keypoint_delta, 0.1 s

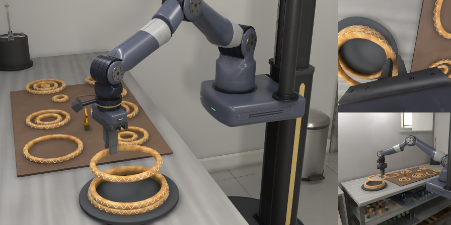R -161 632 1236, -1 100 1, -59 -1 81, 15. Base. Camera 725, 0 39 92, 100 0 0

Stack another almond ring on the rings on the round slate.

R506514473491500509511501486 B500500500
